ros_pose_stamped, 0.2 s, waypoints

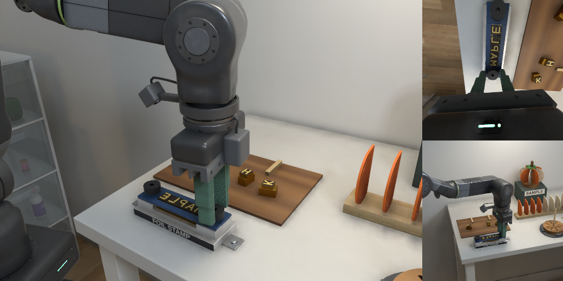R 563 -50 850, 0 0 -100, 18 98 0, 32. Camera 688 -443 1144, -27 86 -43, 96 28 -4
pose: {position: {x: 0.5634, y: -0.0502, z: 0.8496}, orientation: {x: -0.091, y: -0.996, z: -0.002, w: 0.001}}
gripper: {position: 0.0318}

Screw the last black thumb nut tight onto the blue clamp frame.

pose: {position: {x: 0.5634, y: -0.0502, z: 0.8498}, orientation: {x: -0.091, y: -0.996, z: -0.001, w: 0.001}}
gripper: {position: 0.0000}
